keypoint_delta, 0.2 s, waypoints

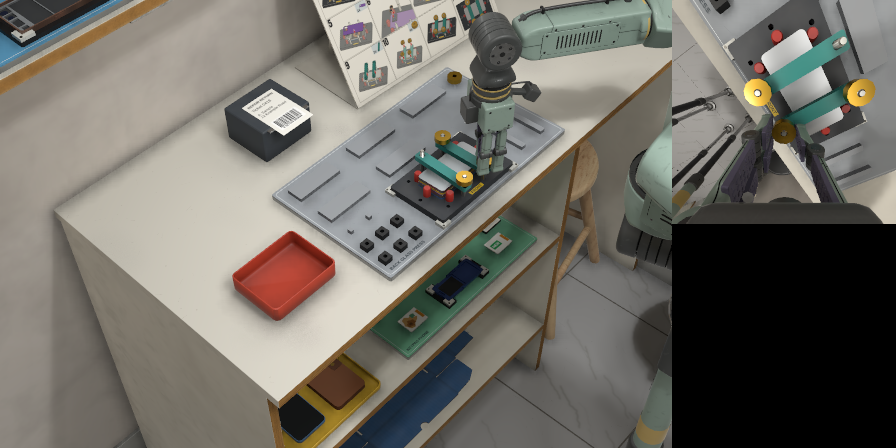R 205 1154 1220, 1 100 0, -26 0 97, 27. Base. Camera 2080, -4 73 68, 100 5 0

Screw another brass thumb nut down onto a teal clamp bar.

R499500501476500506521500494 B500500500
